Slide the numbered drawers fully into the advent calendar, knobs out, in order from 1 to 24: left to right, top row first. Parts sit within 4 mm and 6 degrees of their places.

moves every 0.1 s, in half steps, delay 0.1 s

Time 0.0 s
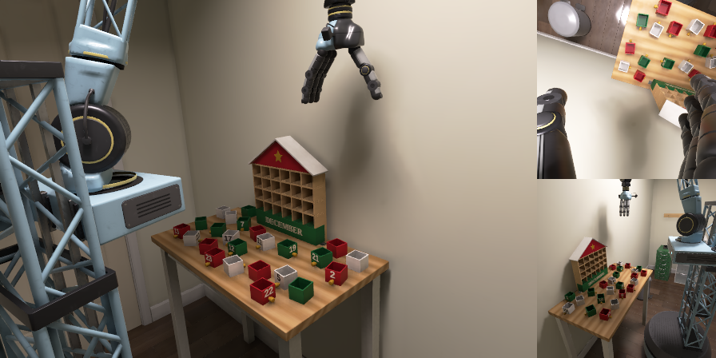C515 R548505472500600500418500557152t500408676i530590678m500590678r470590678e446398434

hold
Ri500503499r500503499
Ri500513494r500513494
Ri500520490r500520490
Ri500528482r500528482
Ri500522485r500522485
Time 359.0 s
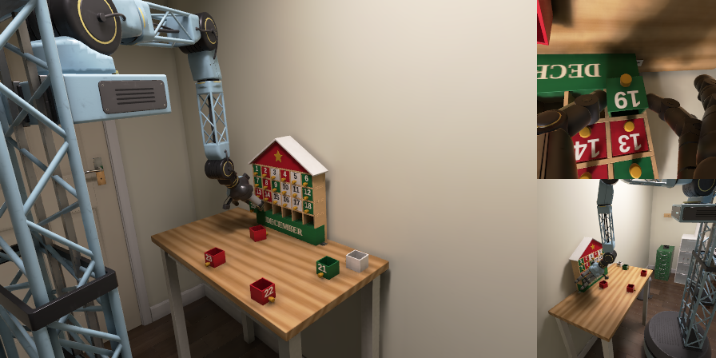C515 R478615585539573557429485568046t500464676i530594677m500533677r470594676e445449541

R509498508500502500500
hold
hold
hold
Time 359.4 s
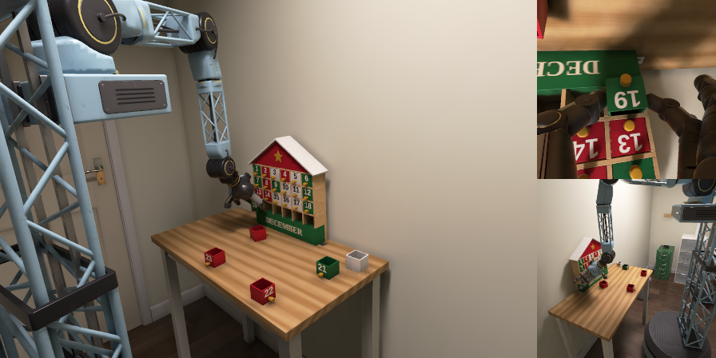C515 R479615587539573556429485569046t500464676i530594677m500533677r470594676e445449541

hold
hold
hold
R499500499
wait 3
Rt500508498m500487497
Rt500502500m500497500
Rt500499500m500501500
hold
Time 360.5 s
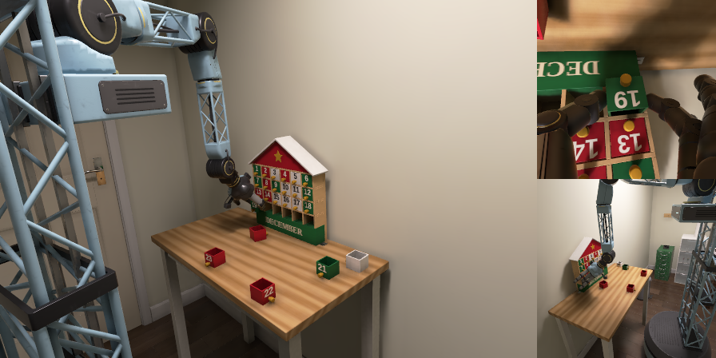C515 R479615587539573556429485569048t500463676i530594677m500534678r470594676e445449541

Rt500499500
Rt500499500m500501500
Rt500496500i500502499m500503500r500502499
Rt500494500i500514493m500506500r500513493
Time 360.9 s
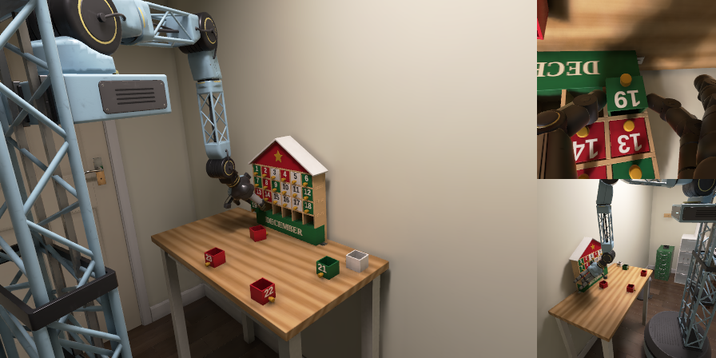C515 R479615587539573556429485569051t500461676i530595677m500536678r470594676e445449541

Rt500495500i500517491m500505500r500517491
Rt500497500i500521487r500521487
R496498496501500501500t500499500i500517488
R482494484504496504500r500511492
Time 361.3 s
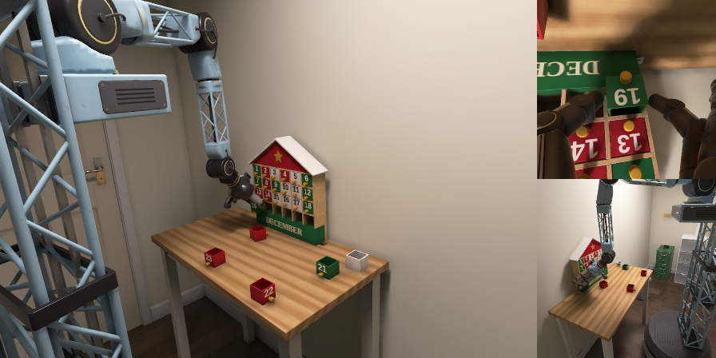C515 R479615587539573557429484569060t500457676i530617664m500540678r470615664e445449541

R469490474509492508500i500507494r500507495
R461488477510490510500i500504496e538490486
R459490492509490508500r500505497
R457494517506494505500i500504496
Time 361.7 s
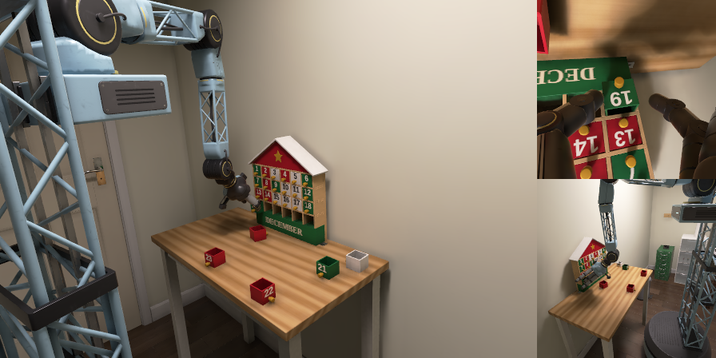C515 R471613583532571563426477564060t500457676i530621660m500541678r470622659e450447539

R465496535
R485498540
R507498534
R521496528
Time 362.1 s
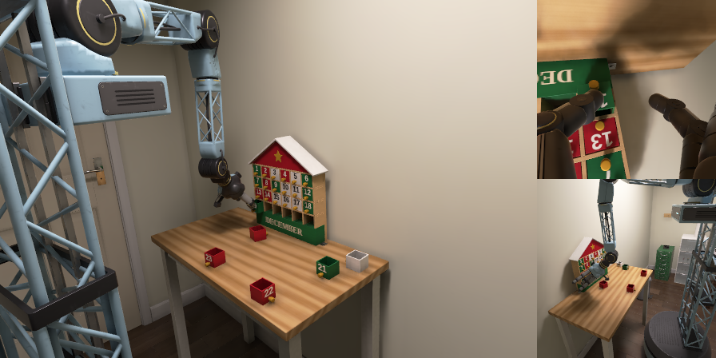C515 R467612590530571564426475563060t500457676i530621660m500541678r470624657e447447540

R525496523
R525496520
R523496516
R515496511
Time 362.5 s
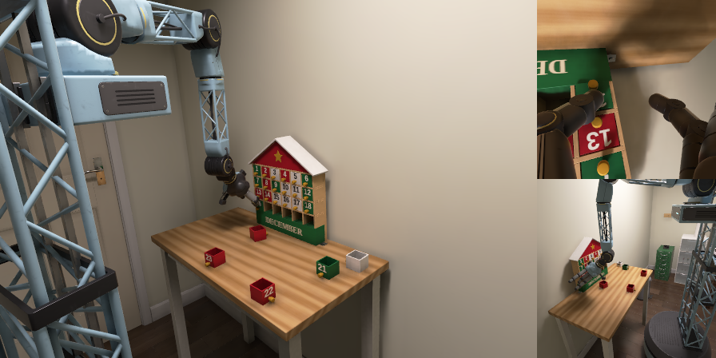C515 R472611594530571564426475563060t500458676i530621660m500541678r470624657e449447539

R506498505
hold
hold
R481498485t500498500e496500502
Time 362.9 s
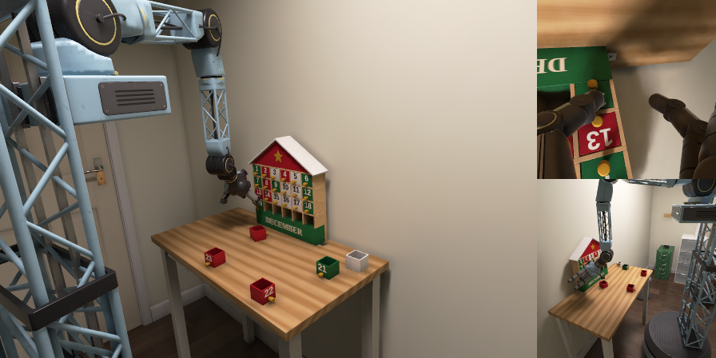C515 R472611594530571563427475563060t500458676i530621660m500541678r470624657e449447539

R463498460500498500500e493496502
R470502426496498502500e506494497
R501502405494500503500e526490489
R535502391492500503500t500500501e553488478
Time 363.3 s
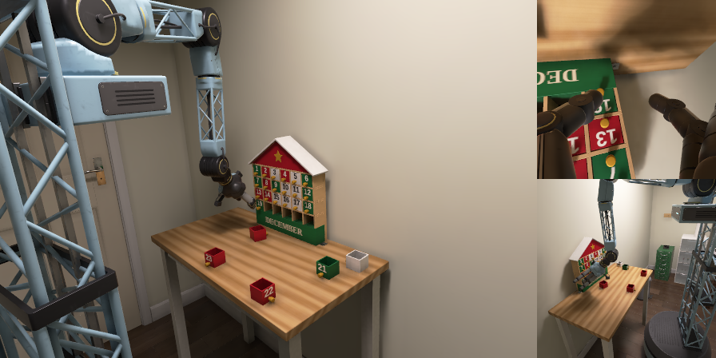C515 R468611581529573562427476564061t500456676i530621660m500541678r470624657e450445538

R558502387490500505500t500501500
R568502386489500506500i500505496
R569504384488500508500
R575504384488502508500i500503497e585488453
